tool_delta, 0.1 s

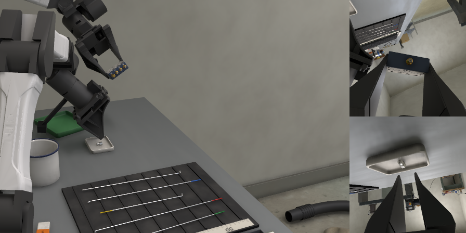R -173 508 1035, 68 71 18, -26 0 97, 21. L -149 374 1170, 66 44 -61, 74 -52 43, 54. Camera 536, 2 40 92, 100 -5 0

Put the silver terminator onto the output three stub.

R502499502500500500500 L500500500500500500490
